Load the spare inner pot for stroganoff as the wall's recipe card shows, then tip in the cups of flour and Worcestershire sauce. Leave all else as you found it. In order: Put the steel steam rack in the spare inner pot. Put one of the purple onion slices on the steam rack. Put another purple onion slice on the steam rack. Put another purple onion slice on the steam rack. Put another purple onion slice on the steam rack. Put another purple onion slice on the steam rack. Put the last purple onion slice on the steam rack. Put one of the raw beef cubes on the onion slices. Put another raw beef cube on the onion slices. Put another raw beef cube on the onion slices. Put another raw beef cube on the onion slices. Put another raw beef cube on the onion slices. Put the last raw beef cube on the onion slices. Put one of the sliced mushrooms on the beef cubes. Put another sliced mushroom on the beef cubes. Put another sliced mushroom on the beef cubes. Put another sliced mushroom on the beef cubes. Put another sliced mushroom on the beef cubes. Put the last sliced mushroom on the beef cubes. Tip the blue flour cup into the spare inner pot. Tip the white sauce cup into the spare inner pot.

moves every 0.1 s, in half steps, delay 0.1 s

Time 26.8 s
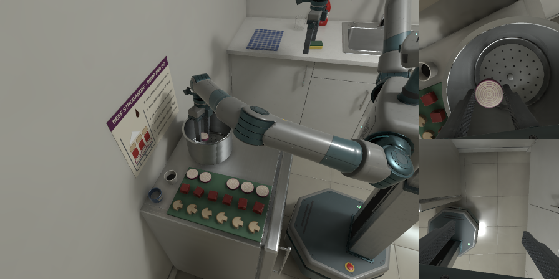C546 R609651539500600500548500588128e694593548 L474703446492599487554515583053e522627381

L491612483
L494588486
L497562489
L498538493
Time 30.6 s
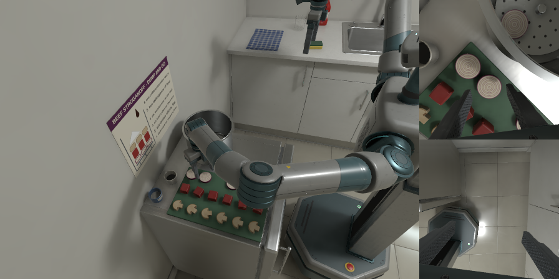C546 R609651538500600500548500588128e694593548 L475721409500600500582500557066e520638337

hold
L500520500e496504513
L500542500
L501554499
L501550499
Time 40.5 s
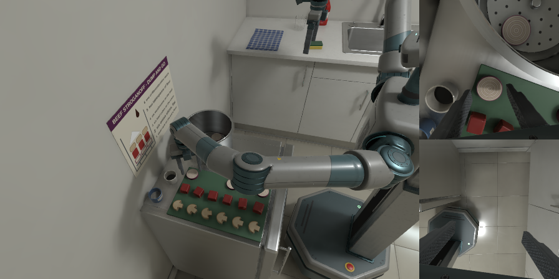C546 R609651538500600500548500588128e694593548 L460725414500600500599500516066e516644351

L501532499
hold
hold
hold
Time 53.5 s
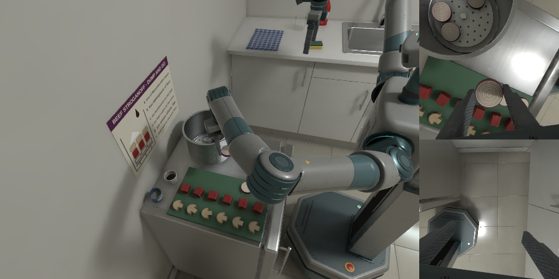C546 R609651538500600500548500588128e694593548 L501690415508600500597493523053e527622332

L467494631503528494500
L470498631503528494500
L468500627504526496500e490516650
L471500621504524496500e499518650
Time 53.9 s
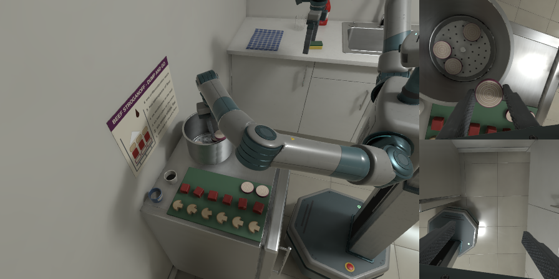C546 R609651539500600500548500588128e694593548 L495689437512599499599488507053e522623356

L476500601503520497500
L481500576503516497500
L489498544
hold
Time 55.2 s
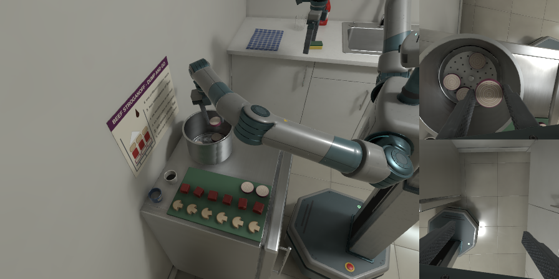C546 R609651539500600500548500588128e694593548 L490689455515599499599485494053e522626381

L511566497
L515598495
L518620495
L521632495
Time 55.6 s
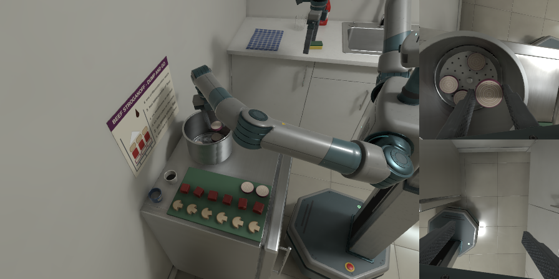C546 R609651539500600500548500588128e694593548 L491698455514599499599486494053e521630379

L521628495e484556496
L520612497e487552502
L514586497
L511562497
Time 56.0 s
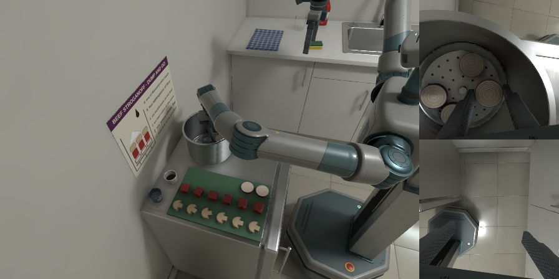C546 R609651539500600500548500588128e694593548 L494719455515599499599485494053e518639377

L508538497
hold
L503506497500500500509
hold
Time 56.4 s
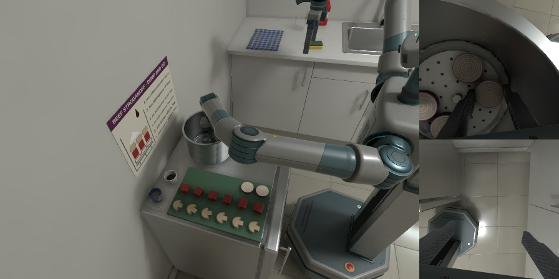C546 R609651539500600500548500588128e694593548 L496728455515599499599485494053e517643377

hold
hold
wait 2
L497474497
L493450499
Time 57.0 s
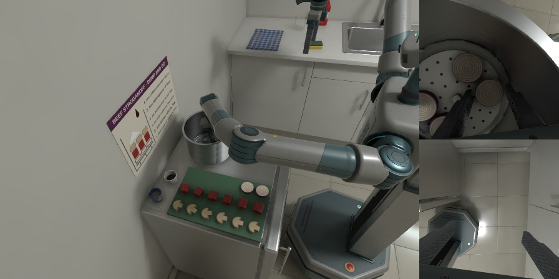C546 R609651539500600500548500588128e694593548 L496728454515599499599485494062e517644377

L489414500
L487390499
L484370499
L482364499
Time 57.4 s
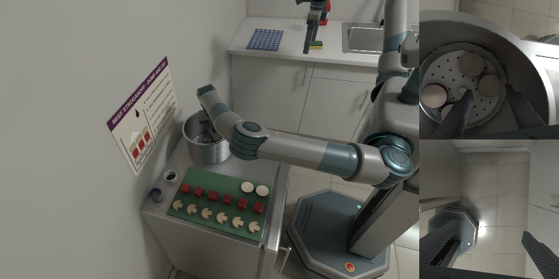C546 R609651539500600500548500588128e694593548 L494717455515599499599485494062e518639377

L482362499501508501500e521440525
L486370492501516501500e522442518
L503400465503528503500
L524434431504536504504
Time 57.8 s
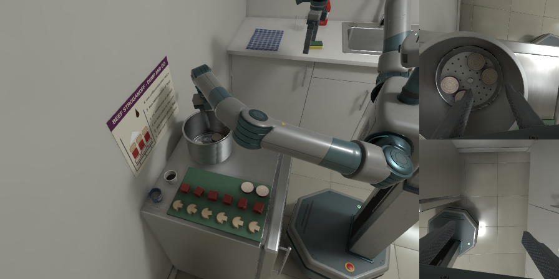C546 R609651539500600500548500588128e694593548 L491692454514599499598486489062e521628379

L538470404506544505500
L548490391506546505500
L552502390506548505500
L554506391504548504500
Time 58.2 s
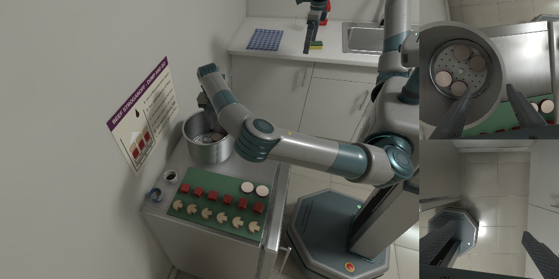C546 R609651538500600500548500588128e694593548 L497687440510599500593490465066e522623364

L555516392504548504500e508512381
L554526394503548503500e511518387
L551542397503548503500
L548556402503548503500
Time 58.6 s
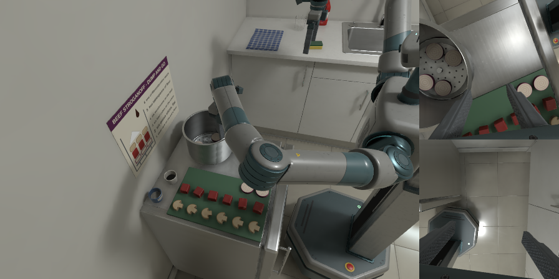C546 R609651539500600500548500588128e694593548 L506690422507600500580495440066e523625342

L544568410502548504500
L541576415502546504500
L540578417502546504500
L539578418502546504500e520550420
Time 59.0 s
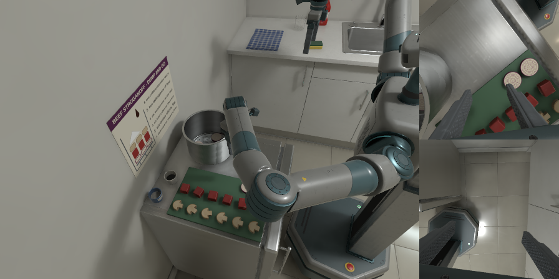C546 R609651538500600500548500588128e694593548 L512699409504600500564497423066e525632326

L539578421502546504500e523548423
L535576428500544506500e524546431
L527570448502532504500e517540453
L516562468500520503500
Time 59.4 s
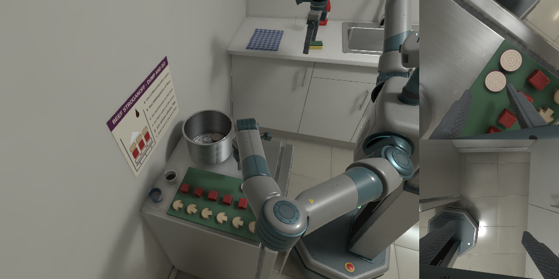C546 R609651538500600500548500588128e694593548 L518713396501600500541500409066e529641312

L508540486
hold
hold
hold
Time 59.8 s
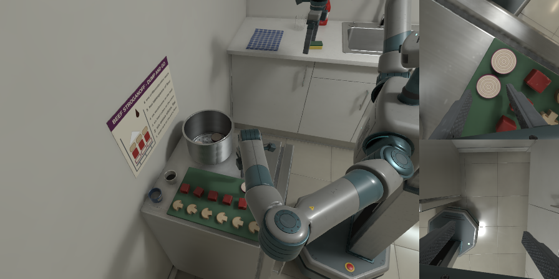C546 R609651538500600500548500588128e694593548 L520721392500600500533500406066e531645308

hold
L503520500
L501542501
L503554500
L503550500
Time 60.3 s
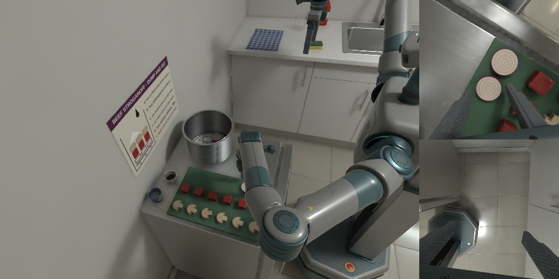C546 R609651538500600500548500588128e694593548 L520725392500600500533500406066e530646308

L503530500500500500500
L503514500
hold
hold
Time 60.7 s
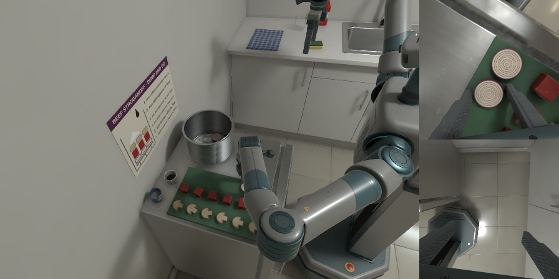C546 R609651538500600500548500588128e694593548 L521731393500600500533500406066e529649309

L503500500500500500497
L503500500500500500496
hold
L501498499500500500497
hold
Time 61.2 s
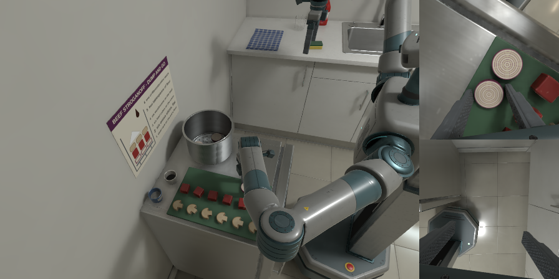C546 R609651538500600500548500588128e694593548 L521731393500600500533500406062e529649309

L501498499500500500497
hold
L501498499500500500497
hold
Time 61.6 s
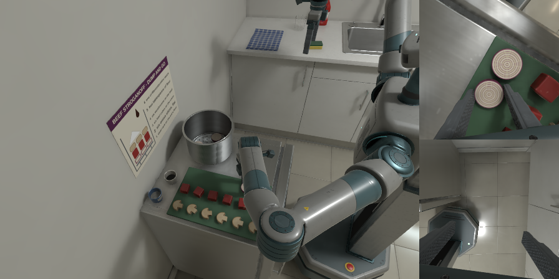C546 R609651538500600500548500588128e694593548 L521731393500600500533500406056e529649309

hold
L501498501500500500497
hold
hold
L501498499
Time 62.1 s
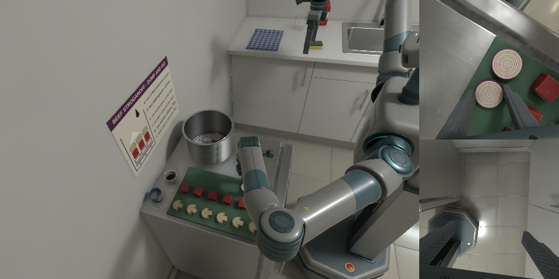C546 R609651538500600500548500588128e694593548 L521731393500600500533500406053e529649309

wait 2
L501472499
L501444501
L497406506500498500500e504456507
L493382513497496500500e501442520
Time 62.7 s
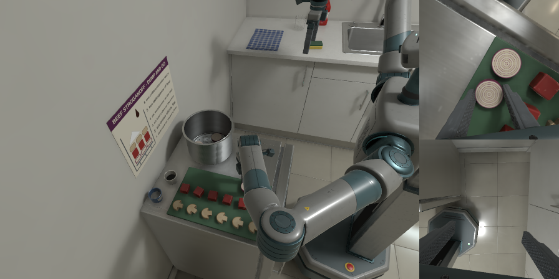C546 R609651538500600500548500588128e694593548 L520727393500600500533500406053e530648309

L488366522494494497500e495432537
L481362532494494497500e492430553
L474366545493494496500
L465378558493494496500
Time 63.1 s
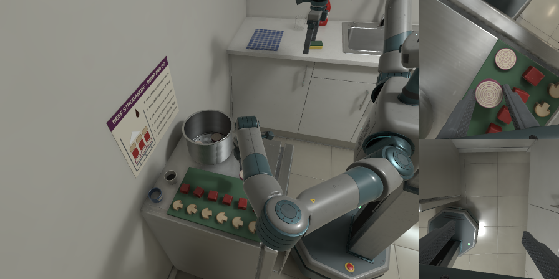C546 R609651538500600500548500588128e694593548 L518707396501600498536498407053e530638313

L451408581491494497500
L439442599493494499500e470456628
L431472614493494499500e469470641
L426488620493494499500e472482647
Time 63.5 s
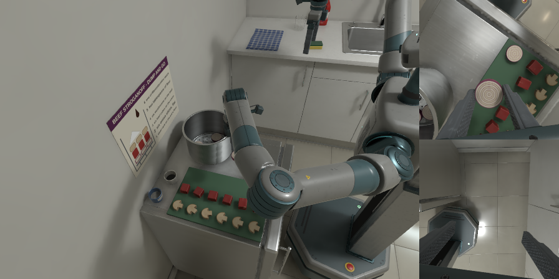C546 R609651538500600500548500588128e694593548 L511690408504600494539493408053e526628329

L424496621494494500500e476492653
L424500621494494500500e483500658
L425500617494494500500e492508657
L428500611494494500500e499514658
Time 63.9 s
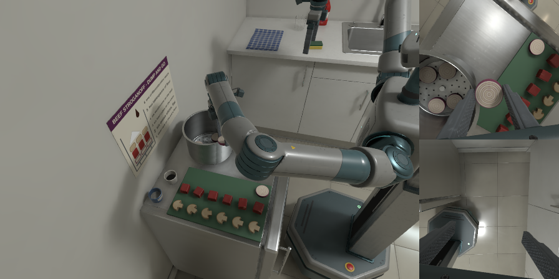C546 R609651539500600500548500588128e694593548 L498689428506599490542488410053e521625354

L439500594e504516641
L454502572e507514612
L471502542500498503500
hold
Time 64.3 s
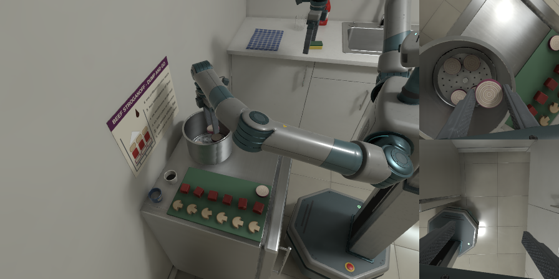C546 R609652539500600500548500588128e694593548 L487689445508599487544485411053e521627377

hold
hold
hold
hold
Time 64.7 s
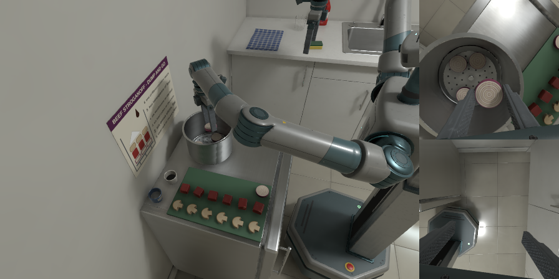C546 R609651539500600500548500588128e694593548 L485689447507599487545485412053e522628381

hold
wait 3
L503522494
L504548490
L507586484
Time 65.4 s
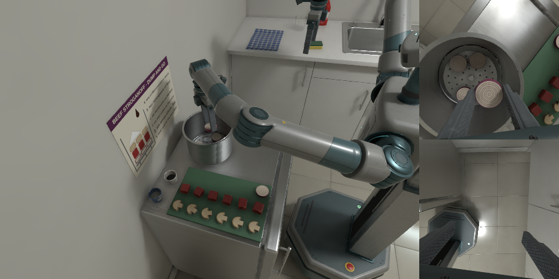C546 R609651539500600500548500588128e694593548 L485690447506599487545486412053e521628380

L508610480
L509628479
L511632480
L511620483
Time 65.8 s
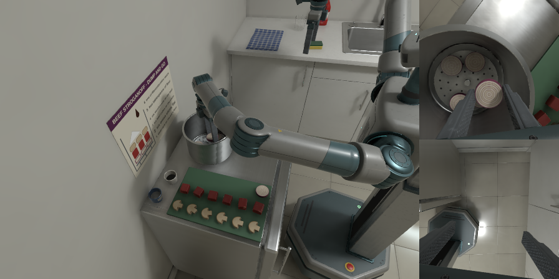C546 R609651539500600500548500588128e694593548 L486703445506599487545485412053e518636376

L509602484e488550492
L508574488
L507550490500500500500
L504524493
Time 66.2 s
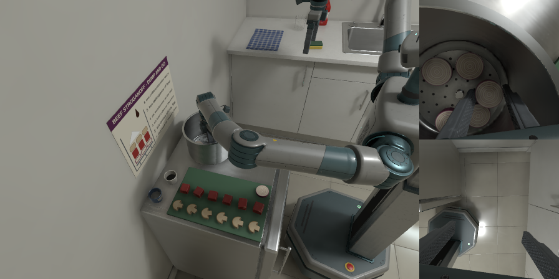C546 R609651539500600500548500588128e694593548 L487723442507599487545485412053e516645373

L501510496500500500509
hold
L501500499
hold
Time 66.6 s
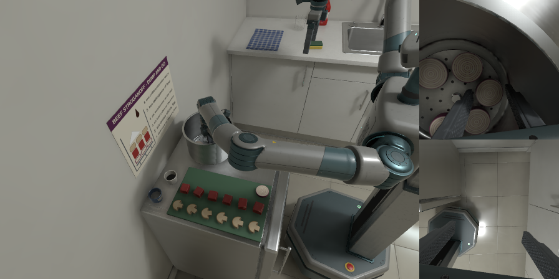C546 R609651539500600500548500588128e694593548 L487728441507599487545485412062e516646373

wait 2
L500474500
L497448503
L495410509
L493384513
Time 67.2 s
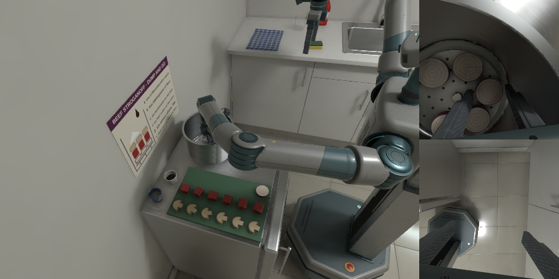C546 R609651539500600500548500588128e694593548 L487725442507599487545485412062e516645373

L492364517
L493358516
L497358511e525432529
L508366500501500501500
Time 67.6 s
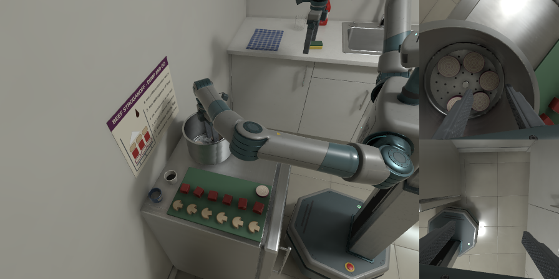C546 R609651539500600500548500588128e694593548 L486708444507599487545485412062e518636376

L533402465503498503500
L560448428506498503504
L579486399506498503500
L587504387506498503500e503492354
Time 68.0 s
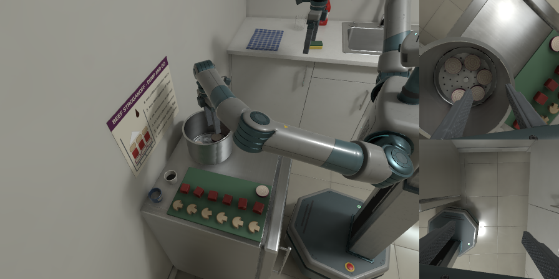C546 R609652539500600500548500588128e694593548 L490687441505599488546487412066e521626371

L592520388506498503500e507502358
L592532391506498500500e512512365
L590550396506498500500e513526369
L586560397506498500500e516536378
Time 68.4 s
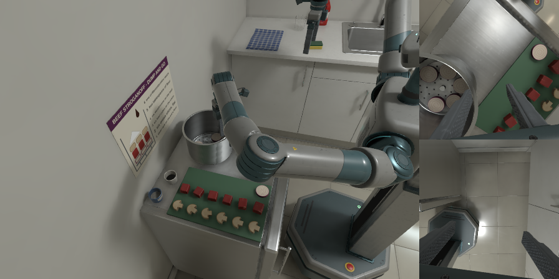C546 R609651538500600500548500588128e694593548 L504690423502600492547492412066e522625346

L584570400506498500500e519542383
L582574401506498500500
L581574403506498500500
L582574404506498500500
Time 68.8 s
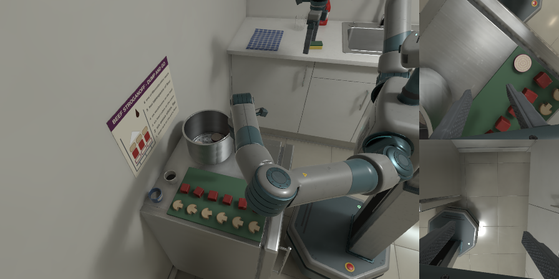C546 R609651538500600500548500588128e694593548 L516699409501600495547495412066e526631326

L579574407506498500500
L574572413504498501500e537552408
L555568436e528542433
L534560461
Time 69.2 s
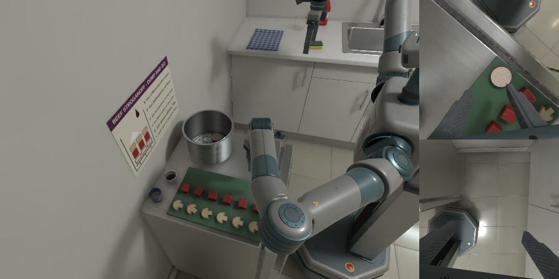C546 R609651538500600500548500588128e694593548 L531713392500600499549499413066e532640308

L518540484501500499500
L508520494
hold
hold
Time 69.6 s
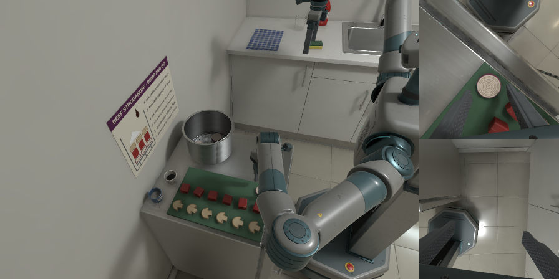C546 R609651538500600500548500588128e694593548 L535721387500600500549500413066e534645303

L501498499
hold
L500510500
L501532501
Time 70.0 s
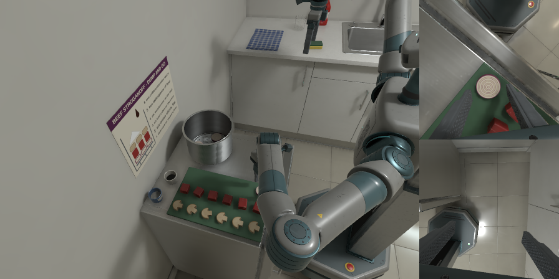C546 R609651538500600500548500588128e694593548 L535721387500600500549500413066e534645302

L501548501
L501552501500500503500
L503542500
hold
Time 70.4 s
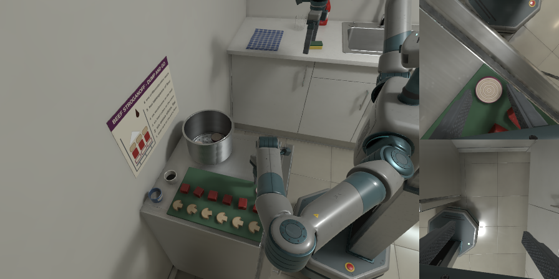C546 R609651538500600500548500588128e694593548 L535727387500600500549500413066e533648303

hold
L501500499500500500500
hold
L501498499500500500497
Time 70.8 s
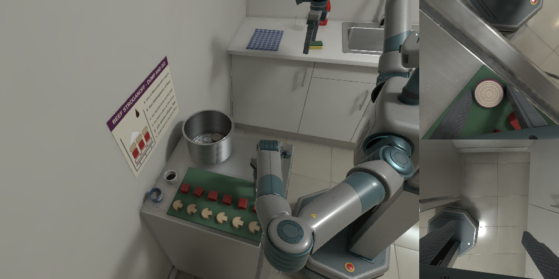C546 R609651538500600500548500588128e694593548 L536731387500600500549500413066e533649304

hold
L500498500500500500497
hold
L503498500500500500497
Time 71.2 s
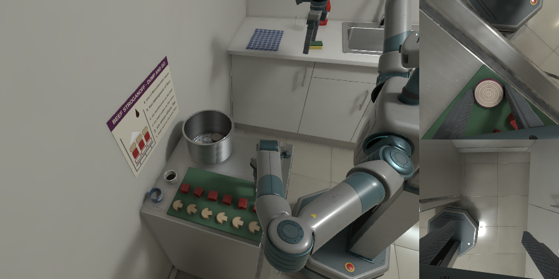C546 R609651538500600500548500588128e694593548 L535731387500600500549500413060e533649304

L503500500
L503498500500500500497
hold
L501498499500500500497
